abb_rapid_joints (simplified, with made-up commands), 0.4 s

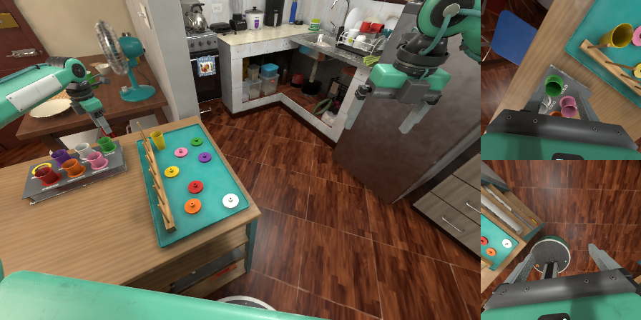R joints 114 51 -91 108 -70 101 -121, 521 -247 325, 0 0 -100, 0 -100 0, 110. L joints 92 62 -91 63 91 -91 -29, 650 604 144, -1 -1 -100, -50 -86 1, 62. Torso joints 566. Base. Camera 134 12 578, 68 9 -72, 13 -99 0
T_ROB_R: MoveAbsJ [114.0,50.9,-91.4,108.1,-70.2,101.5,-121.0], v10, fine, tool0;
T_ROB_R: g_MoveTo 110.0;
T_ROB_L: MoveAbsJ [91.7,61.8,-91.4,63.2,90.9,-90.6,-28.7], v10, fine, tool0;
T_ROB_L: g_MoveTo 61.8;
Set_torso [566.4];
Set_base [0.0,0.0,0.0];

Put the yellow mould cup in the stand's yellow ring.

T_ROB_L: MoveAbsJ [95.2,55.9,-92.1,67.0,92.0,-93.3,-27.7], v300, fine, tool0;
T_ROB_L: g_MoveTo 64.8;
